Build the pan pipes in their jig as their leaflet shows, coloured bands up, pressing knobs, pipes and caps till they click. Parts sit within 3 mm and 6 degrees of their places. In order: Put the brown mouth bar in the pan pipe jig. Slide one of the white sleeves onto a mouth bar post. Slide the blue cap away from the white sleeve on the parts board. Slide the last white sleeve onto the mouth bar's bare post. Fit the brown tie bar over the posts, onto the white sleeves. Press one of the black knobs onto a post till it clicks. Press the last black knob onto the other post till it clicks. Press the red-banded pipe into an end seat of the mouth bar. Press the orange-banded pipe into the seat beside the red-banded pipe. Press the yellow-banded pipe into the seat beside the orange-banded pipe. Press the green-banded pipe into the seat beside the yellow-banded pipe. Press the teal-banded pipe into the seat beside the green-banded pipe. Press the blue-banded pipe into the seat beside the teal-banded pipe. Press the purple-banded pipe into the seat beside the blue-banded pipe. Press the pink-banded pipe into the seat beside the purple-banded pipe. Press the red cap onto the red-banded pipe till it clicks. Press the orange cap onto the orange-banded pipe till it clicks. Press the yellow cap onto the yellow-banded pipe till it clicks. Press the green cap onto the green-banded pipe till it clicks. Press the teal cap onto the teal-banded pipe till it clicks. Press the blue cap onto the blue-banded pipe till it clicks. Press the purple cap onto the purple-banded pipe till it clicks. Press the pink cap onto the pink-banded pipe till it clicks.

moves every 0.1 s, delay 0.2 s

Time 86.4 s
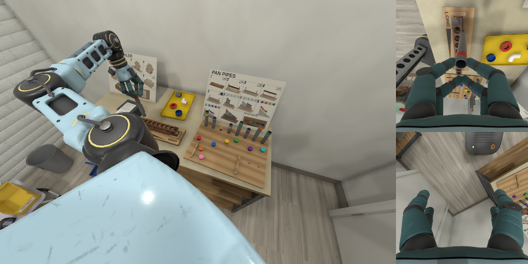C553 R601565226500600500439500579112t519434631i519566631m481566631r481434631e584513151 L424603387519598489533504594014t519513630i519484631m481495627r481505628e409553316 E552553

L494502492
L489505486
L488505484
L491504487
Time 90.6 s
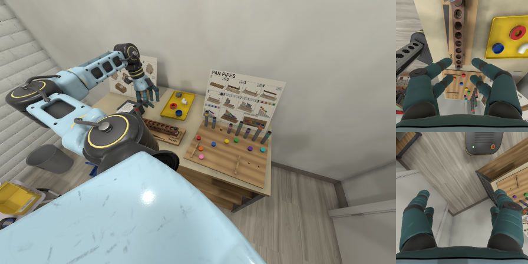C553 R601565226500600500439500579112t519434631i519566631m481566631r481434631e584513151 L445609378518598491531503595034t519525631i519474631m481475631r481524631e406555312 E552553

L581504487500496498500
L581504486500496498500e525500532
L581505486501496499500
L580505486501496499500
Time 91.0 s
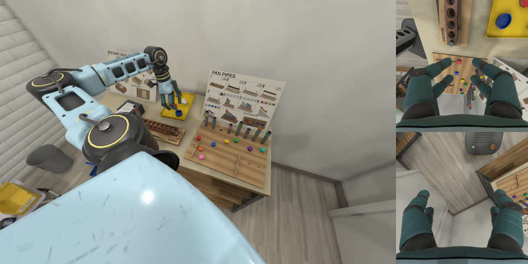C553 R601565226500600500439500579112t519434631i519566631m481566631r481434631e584513151 L477610373519598492526503596035t519525631i519474631m481475631r481525631e413554323 E552553

L580506486501496499500
L580507486501496498500
L580507487501496498500
L580508487501496498500
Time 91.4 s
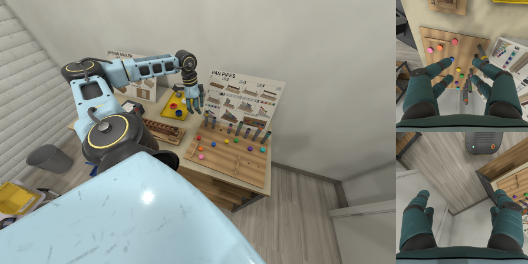C553 R601565226500600500439500579112t519434631i519566631m481566631r481434631e584513151 L501612370519598494522502597035t519525631i519474631m481475631r481525631e423553333 E552553

L580508486501496499500
L580508486501496499500
L581508486501496499500
L580508487
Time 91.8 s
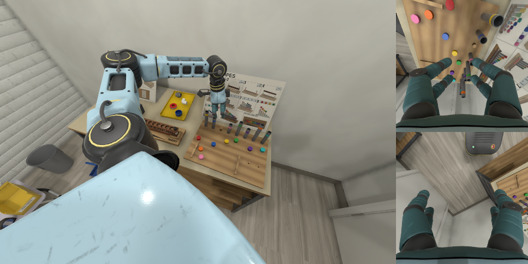C553 R601565226500600500439500579112t519434631i519566631m481566631r481434631e584513151 L529615365519598495518501598035t519525631i519474631m481475631r481525631e443551344 E552553

L580508487501497498500e577502502
L580508487e578501494
L577507487e578504486
L572506488502499499500
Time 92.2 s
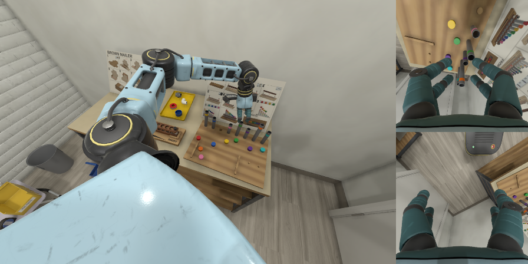C553 R601565226500600500439500579112t519434631i519566631m481566631r481434631e583513151 L558618361520598496514502599035t519525631i519474631m481475631r481525631e469552348 E552553

L557505490
L541503493
L522501496
hold
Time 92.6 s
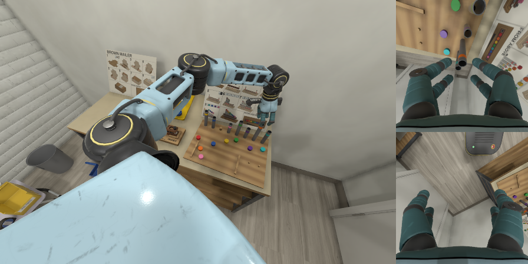C553 R600564226500600500439500579112t519434631i519566631m481566631r481434631e583513151 L581620357519598496513501599035t519525631i519474631m481475631r481525631e494553342 E552553

hold
hold
hold
hold
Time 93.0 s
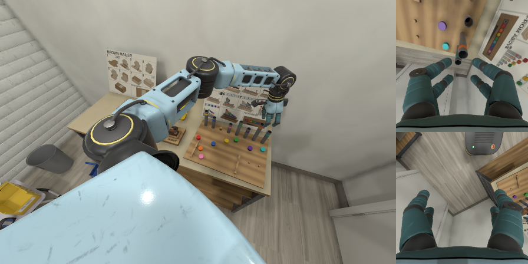C553 R600564226500600500439500579112t519434631i519566631m481566631r481434631e583513151 L585620357520598497513500599035t519525631i519474631m481475631r481525631e500554339 E552553

hold
L499500500
hold
hold
L498499500
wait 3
L499510499t500498499i500504499m500505499r500496499
L500519499t500488497i500519495m500519494r500481495
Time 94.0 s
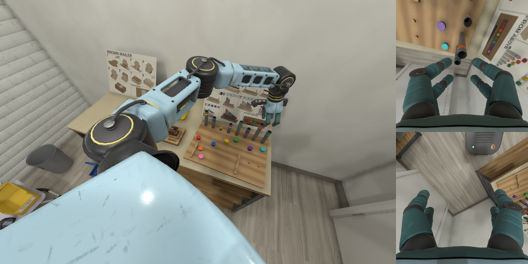C553 R600564226500600500439500579112t519434631i519566631m481566631r481434631e583513151 L585620357520598497513500599035t519525631i519474631m481475631r481525631e500554339 E552553

L499521499t500496500i500506499m500507499r500493499
L499516499t500486496i500521492m500521492r500479492
L499509499500500499500t500504502i500493503m500492503r500507503
Lt500504502i500492503m500491503
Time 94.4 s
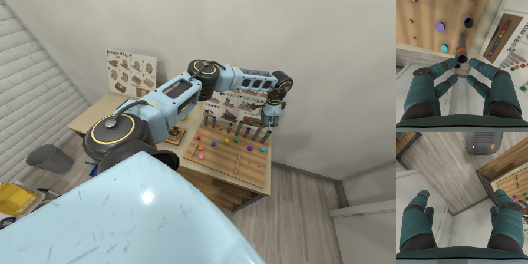C553 R600564226500600500439500579112t519434631i519566631m481566631r481434631e583513151 L585626357520598497513500599017t519519629i519485628m481486628r481514629e501557338 E552553

Lt500505503i500490504
Lt500502501i500495502
L499499500i500499500
Lt500494500i500507500m500506501r500495500
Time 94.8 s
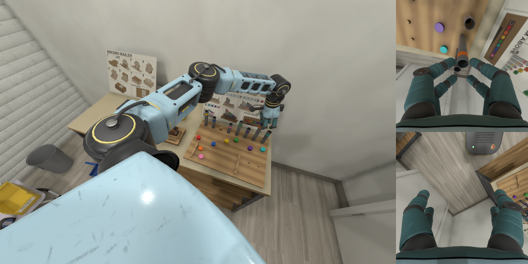C553 R601564226500600500439500579112t519434631i519566631m481566631r481434631e583513151 L585627357521598497513500599026t519522631i519479631m481481630r481519631e501557338 E552553

Lt500494500i500512500m500510500
L499500500t500494500i500508500m500505500r500494500
Lt500494500i500506500m500506500r500494500
Lt500493497i500509496m500508497r500492497
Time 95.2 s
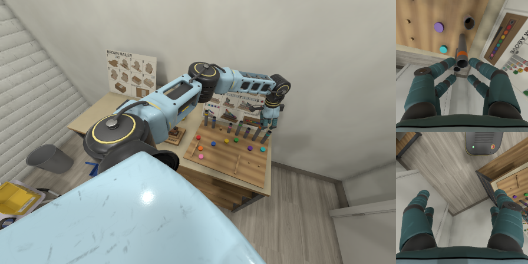C553 R600564226500600500439500579112t519434631i519566631m481566631r481434631e583513151 L585627357521598497513500599018t519518632i519484632m481485631r481517631e501557338 E552553

Lt500483492i500526487m500524488r500477489
Lt500475486i500539475m500534477r500467478
L498498499t500476488i500537477m500526482r500474483
L498494499t500478489i500536477m500523484r500477484
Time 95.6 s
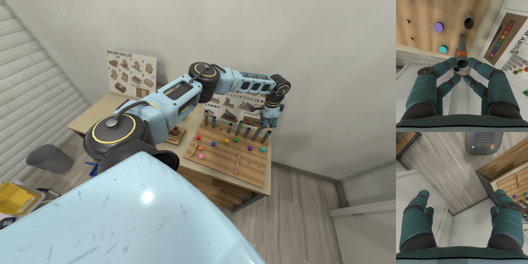C553 R600564226500600500439500579112t519434631i519566631m481566631r481434631e583513151 L585628357521598497513500599014t519515631i519485632m481495628r481506628e501558338 E552553

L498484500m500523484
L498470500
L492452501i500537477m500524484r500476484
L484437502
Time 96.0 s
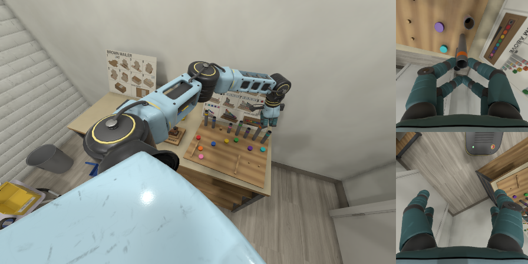C553 R600564226500600500439500579112t519434631i519566631m481566631r481434631e583513151 L585624357521598497513500599014t519515630i519485631m481496627r481506628e500555339 E552553

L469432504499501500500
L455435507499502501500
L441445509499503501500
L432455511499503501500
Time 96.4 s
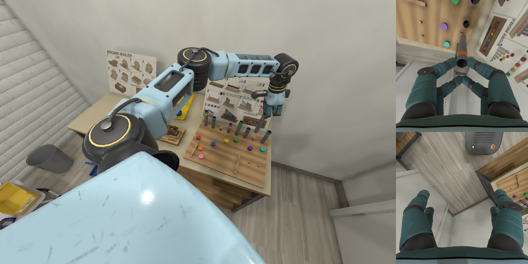C553 R600564226500600500439500579112t519434631i519566631m481566631r481434631e583513151 L578604358522598497514500599014t519515630i519485631m481496627r481506628e489545344 E552553

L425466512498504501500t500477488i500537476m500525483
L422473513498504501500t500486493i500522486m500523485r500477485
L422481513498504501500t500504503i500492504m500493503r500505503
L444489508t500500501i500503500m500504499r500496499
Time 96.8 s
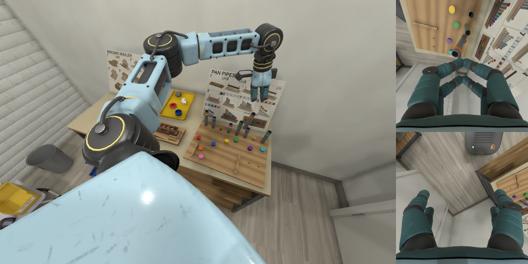C553 R601564226500600500439500579112t519434631i519566631m481566631r481434631e583513151 L559589362522598497517500599000t519507627i519497627m481496627r481506628e472542347 E552553

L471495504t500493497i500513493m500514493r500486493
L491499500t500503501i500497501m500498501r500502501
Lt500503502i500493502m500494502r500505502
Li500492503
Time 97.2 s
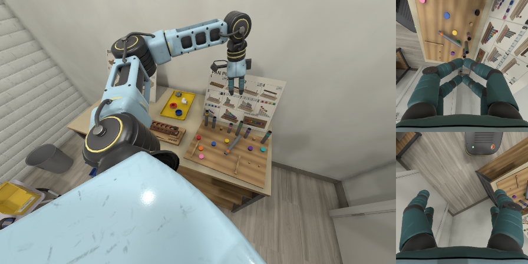C553 R601564226500600500439500579112t519434631i519566631m481566631r481434631e584513151 L539584365522597495520501598000t519508629i519496628m481495629r481507629e455544347 E552553

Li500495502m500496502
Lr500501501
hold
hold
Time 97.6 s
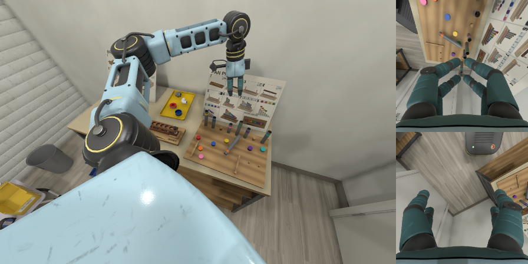C553 R601564226500600500439500579112t519434631i519566631m481566631r481434631e583513151 L538584365521598494520502598006t519511631i519489631m481489631r481511631e454544347 E552553

L501498489500503501500t500507500i500492500m500492500r500508500
L501499478501508502500t500514500i500486500m500486500r500514500
L502509467503519506500
L503523462505531510500
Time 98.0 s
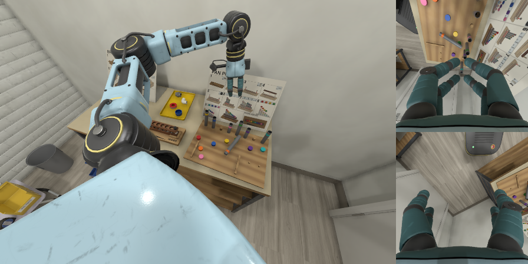C553 R601564226500600500439500579112t519434631i519566631m481566631r481434631e583513151 L538584363520598494522502598012t519515631i519486631m481486631r481514631e454543347 E552553

L503533464506539512500
L503537470508542512500
L502538477510543511500
L501538481511544510500
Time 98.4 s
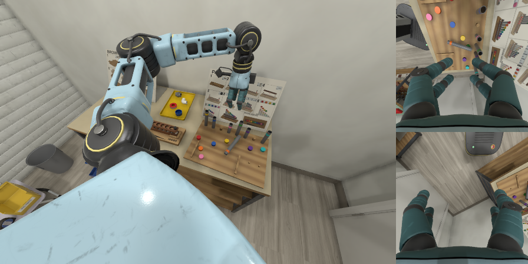C553 R601564226500600500439500579112t519434631i519566631m481566631r481434631e583513151 L539593352506600495556500583034t519525631i519476631m481475631r481525631e460545348 E552553

L500537483512544508500e517505501
L500537484514544507500e515503500
L500537486515544504500
L500537488515544502500
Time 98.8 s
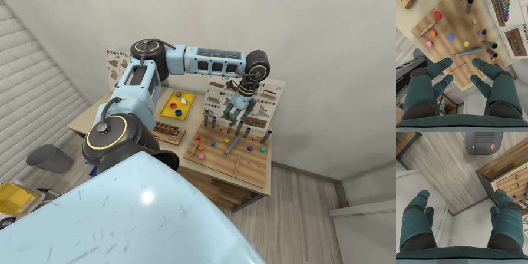C553 R601564226500600500439500579112t519434631i519566631m481566631r481434631e583513151 L539606345495599509591500542034t519525631i519475631m481475631r481525631e466547348 E552553

L499538489515543500500
L498540489515543498500
L498544490515543496500
L498547491513542494500
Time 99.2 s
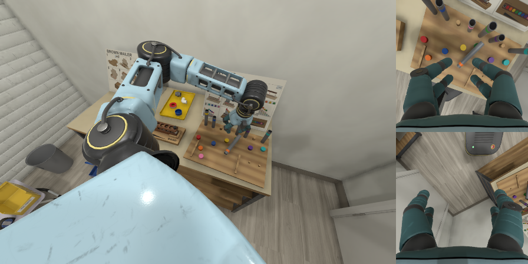C553 R601563226500600500439500579112t519434631i519566631m481566631r481434631e583513151 L540617342501596527600500496034t519525631i519475631m481475631r481525631e467548348 E552553

L498552491511537493500e489517499
L497555492509531493500
L498548493505520495500
L498537495
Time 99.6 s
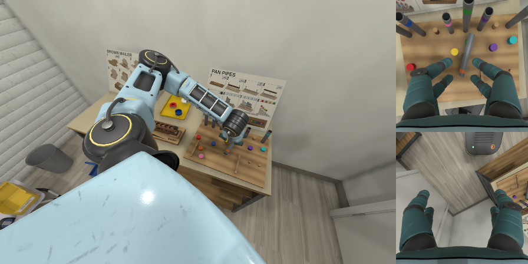C553 R601563226500600500439500579112t519434631i519566631m481566631r481434631e583513151 L540634339522590537586501448034t519525631i519475631m481475631r481525631e464554348 E552553

L499521497
L499509499500500499500
hold
hold
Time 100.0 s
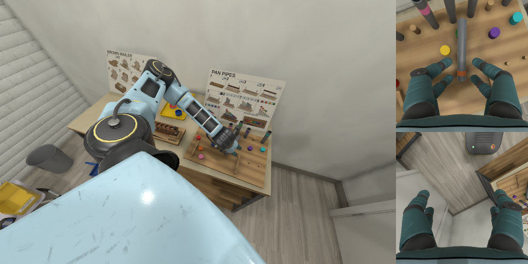C553 R601564226500600500439500579112t519434631i519566631m481566631r481434631e583513151 L540649337532588536575500434034t519525631i519475631m481475631r481525631e465560348 E552553

L499509501t500496500i500503500m500504500r500497500
L499518501t500494498i500510497m500511497r500490497
L499521501t500497500i500503500m500503500r500497500
L499516500t500493498i500512496m500512496r500488496
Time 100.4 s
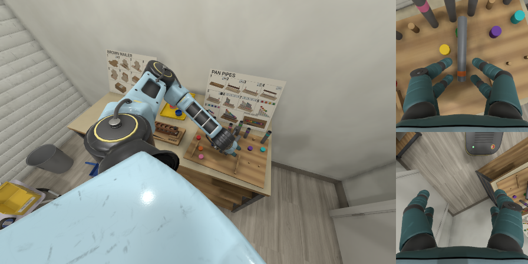C553 R601564226500600500439500579112t519434631i519566631m481566631r481434631e583513151 L540651338532587536575500434031t519524631i519476631m481476631r481524631e466562348 E552553

Lt500502501i500498501m500499501r500502501
L499503499500501500500t500501501m500497501
Li500494502m500494502r500505502
Lm500496501
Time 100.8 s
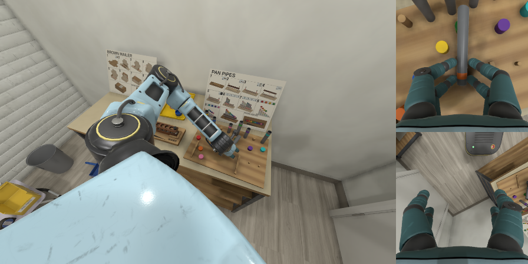C553 R601564226500600500439500579112t519434631i519566631m481566631r481434631e583513151 L540657338532587536575500434020t519520630i519483629m481483630r481518630e467564347 E552553

Lm500498500
Lt500495500i500504500m500505500r500495500
L499500500
Lt500495500
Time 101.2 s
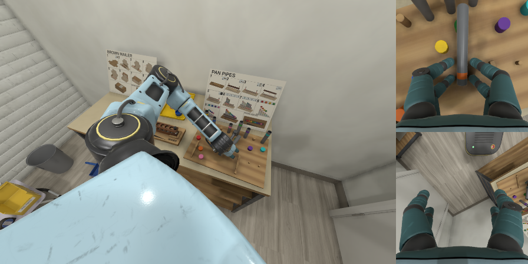C553 R601564226500600500439500579112t519434631i519566631m481566631r481434631e583513151 L540657338532587536575500433026t519521631i519479631m481478631r481521631e467564347 E552553

Lt500495500i500504500m500505500r500495500
Lt500496500i500504500m500502500r500499500
Lm500501500r500501500
Lt500499499m500505498r500496498
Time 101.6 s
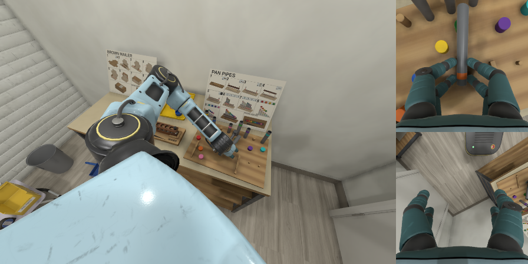C553 R601564226500600500439500579112t519434631i519566631m481566631r481434631e583513151 L540657338532587536575500433014t519514631i519484631m481483632r481517631e467564347 E552553

Lt500494497i500508496m500513495r500487495
L500496499t500489495i500516493m500520491r500479492
L499486499t500486494i500520490m500525488r500474488
L499474499m500526488
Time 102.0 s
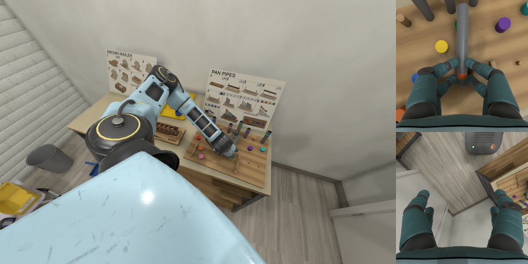C553 R601564226500600500439500579112t519434631i519566631m481566631r481434631e583513151 L540657338532587536575500433005t519510629i519489629m481484631r481516631e467564347 E552553

L498460499t500492496e487482502
L497453500499498501500t500494497i500510495m500523489r500478490e484479502
L497457500495493504500t500496498i500508496m500521491r500480491e491478502
L498469500492490507500i500507497m500519492r500481492e501485501
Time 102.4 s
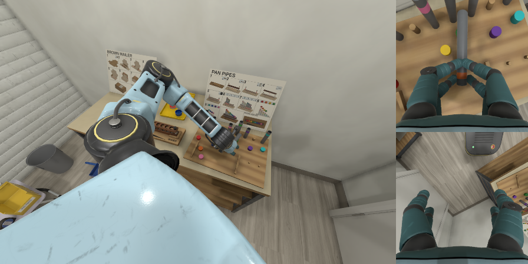C553 R601564226500600500439500579112t519434631i519566631m481566631r481434631e583513151 L539647338532587536575500433000t519506628i519495627m481485631r481515631e464561348 E552553

L499484499494492506500t500497498i500506497r500482492e506491501
L500494499m500518492
Li500506497
Lt500500501i500501500m500512496r500488496
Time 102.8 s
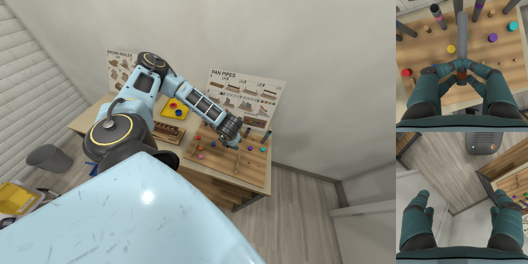C553 R601564226500600500439500579112t519434631i519566631m481566631r481434631e583513151 L539637338524592532580500441000t519506628i519494627m481484631r481515631e462555348 E552553

Lt500505503i500493503m500505499r500496499
Lt500505502m500505498
Lt500503501i500495502m500506498r500494498
Lt500496498i500505498m500514495r500486495
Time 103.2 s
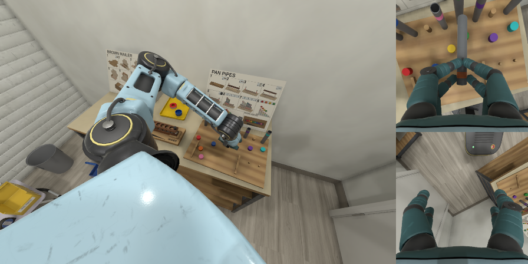C553 R601564226500600500439500579112t519434631i519566631m481566631r481434631e583513151 L539637338523592532581500441001t519509629i519492628m481484631r481516631e463555348 E552553

Lt500491496i500513494m500521491r500480491
Lt500490496i500515493m500522490r500478490
Lt500494497i500509495m500521490r500479490
Lt500498499i500503498m500516493r500484493
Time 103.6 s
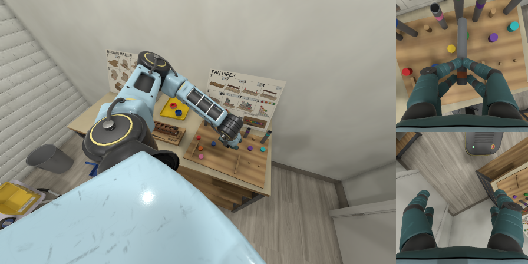C553 R601564226500600500439500579112t519434631i519566631m481566631r481434631e583513151 L539637338523592532581500441000t519507628i519494627m481484631r481515631e462555348 E552553

Lt500505502i500493502m500506498r500494498
Lt500506502i500493502m500505498r500495498
Lt500504502m500506498
Lt500497499i500504498m500513495r500487495
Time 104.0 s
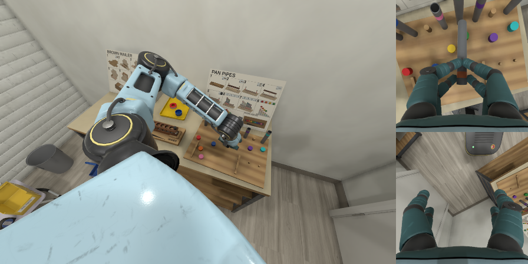C553 R601564226500600500439500579112t519434631i519566631m481566631r481434631e583513151 L539637338523592532581500441000t519508629i519492628m481484631r481516631e463555348 E552553

Lt500490496i500514494m500521491r500479491
Lt500487494i500519491m500526488r500474488
Lt500491495i500514493m500525488r500475488
Lt500499499i500503499m500515494r500485494
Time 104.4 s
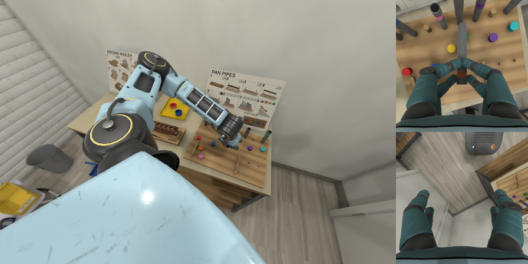C553 R601564226500600500439500579112t519434631i519566631m481566631r481434631e583513151 L539637338523592532581500441000t519506628i519494627m481484631r481515631e463555348 E552553

Lt500506502i500492503m500505498r500495498
Lt500506502i500491503
Li500493502
Lt500497499i500504498m500514495r500486495
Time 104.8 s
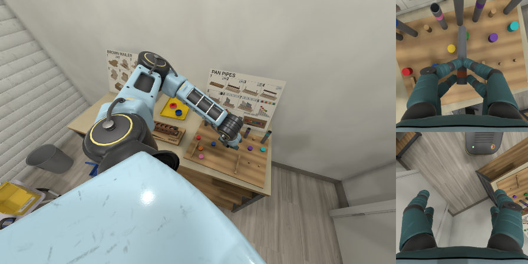C553 R601564226500600500439500579112t519434631i519566631m481566631r481434631e583513151 L539637338523592532581500441000t519509629i519492628m481484631r481516631e463555348 E552553

Lt500489495i500516493m500523490r500478490
Lt500487494i500519490m500526487r500474487
Li500515492
Lt500499499i500503498m500516493r500484493
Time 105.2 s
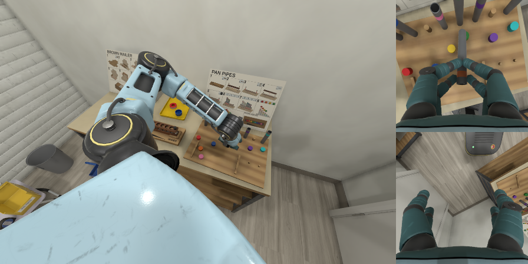C553 R601564226500600500439500579112t519434631i519566631m481566631r481434631e583513151 L539637338523592532581500441000t519506627i519495627m481485631r481515631e463555348 E552553

Lt500505502i500493503m500506498r500494498
Lt500506503i500491504m500505499r500495499
Lt500505502i500492503
Lt500496499i500505498m500515494r500485494
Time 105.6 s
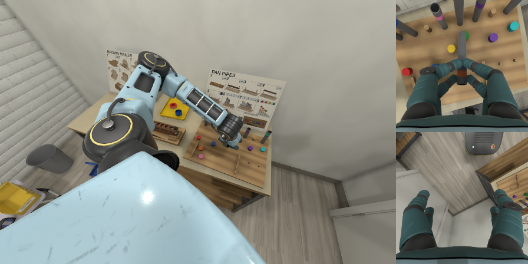C553 R601564226500600500439500579112t519434631i519566631m481566631r481434631e583513151 L539637338523592532581500441003t519510629i519491628m481484631r481516631e463555348 E552553

Lt500492497i500511495m500518492r500482492
Lt500488494i500518490m500525487r500475487
Lt500489494i500517490m500528485r500472485
Lt500496498i500507497m500520491r500480491
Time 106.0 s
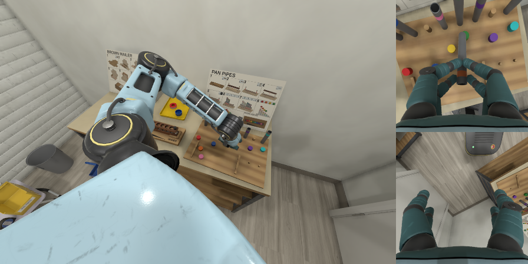C553 R601564226500600500439500579112t519434631i519566631m481566631r481434631e583513151 L539637338523592532581500441000t519507628i519494627m481485631r481516631e463555348 E552553

Lt500503502i500496502m500510497r500490497
Lt500507503i500491504m500505499r500495499
Li500492503
Lt500501500i500499500m500510496r500490496
Lt500491496i500512494m500521491r500479491
Lt500485492i500522488m500529484r500471484
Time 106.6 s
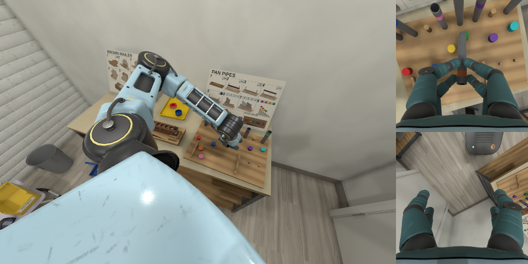C553 R601564226500600500439500579112t519434631i519566631m481566631r481434631e583513151 L539637338523592532581500441008t519512630i519488629m481484632r481516631e463555348 E552553

hold
Lt500494496i500511494m500525487r500475487
Lt500501500i500501499m500516493r500485493
Lt500507503i500491503m500506498r500495498
Lt500507503i500490504m500505499r500495499
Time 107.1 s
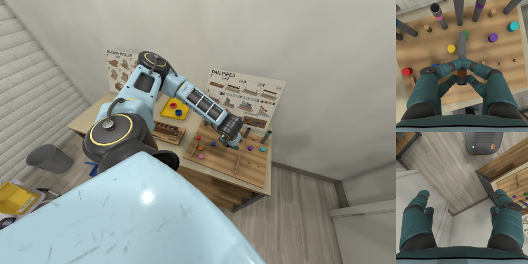C553 R601564226500600500439500579112t519434631i519566631m481566631r481434631e583513151 L539637338523592532581500441000t519506627i519495626m481485631r481515631e463555348 E552553

Li500492503m500505498
Lt500495498i500506498m500515494r500484494
Lt500487494i500519491m500525488r500474488
Lt500485492i500522488m500529484r500471484
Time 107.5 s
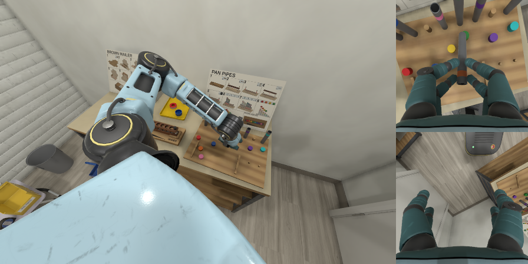C553 R601564226500600500439500579112t519434631i519566631m481566631r481434631e583513151 L539637338523592532581500441010t519513630i519487629m481484631r481517631e463555348 E552553

Lt500490495i500516491m500528485
Lt500497499i500506497m500520491r500480491
Lt500503502i500496502m500511496r500490496
Lt500507503i500490504m500505499r500496499
Lm500505498
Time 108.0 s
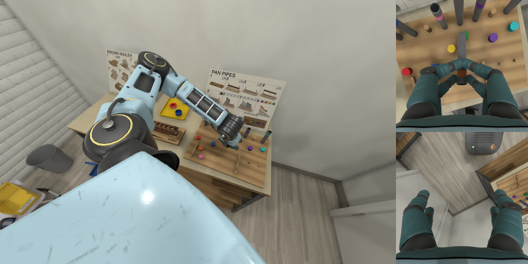C553 R601564226500600500439500579112t519434631i519566631m481566631r481434631e583513151 L539637338523592532581500441000t519507627i519495626m481485631r481515631e463555348 E552553

Lt500501501i500498501m500510497r500490497
Lt500491496i500512494m500520491r500479491
Lt500485492i500523487m500529484r500470484
Lt500487493i500520489
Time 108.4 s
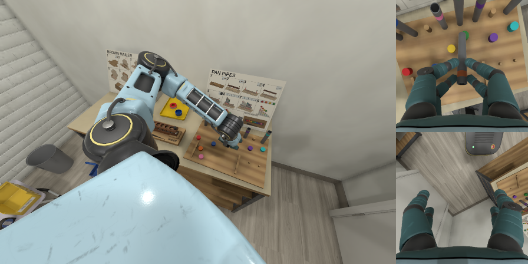C553 R601564226500600500439500579112t519434631i519566631m481566631r481434631e583513151 L539637338523592532581500441007t519511630i519488629m481484631r481516631e463555348 E552553

Lt500494497i500511495m500525488r500475488
Lt500501501i500501500m500515494r500484494
Lt500507503i500491503m500505498r500494498
Lt500507502i500490503m500504498r500495498
Lt500505502i500492503
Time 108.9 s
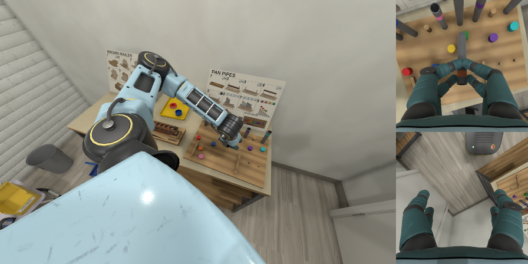C553 R601564226500600500439500579112t519434631i519566631m481566631r481434631e583513151 L539637338523592532581500441000t519507628i519494626m481485631r481516631e463555348 E552553

Lt500496498i500506498m500516494r500485494
Lt500487494i500519491m500526488r500475488
Lt500485493i500522488m500529485r500471485
Li500516491
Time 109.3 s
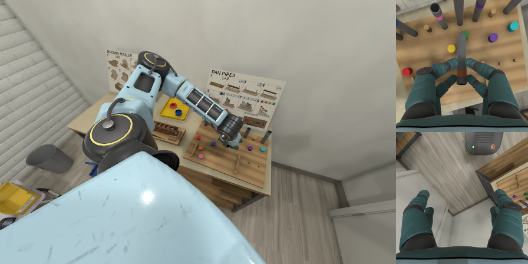C553 R601564226500600500439500579112t519434631i519566631m481566631r481434631e583513151 L539637338523592532581500441004t519510629i519490628m481484631r481516631e463555348 E552553

Lt500497499i500506497m500520491r500479491
Lt500503502i500496502m500510496r500489496
Lt500507503i500490504m500504499r500495498
hold
Lt500502501i500498501m500510497r500490497
Lt500492496i500512494m500521491r500480491
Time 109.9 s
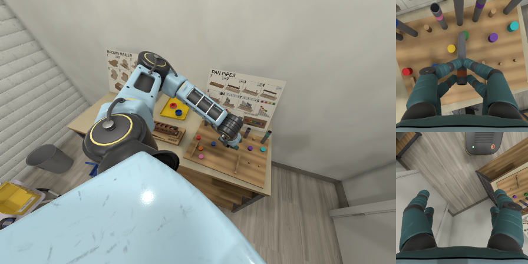C553 R601564226500600500439500579112t519434631i519566631m481566631r481434631e583513151 L539637338523592532581500441001t519509629i519492627m481484631r481516631e463555348 E552553

Lt500485493i500523488m500529485r500471485
Li500520489
Lt500493497i500510495m500525488r500475488
Lt500500501i500501500m500516494r500484494
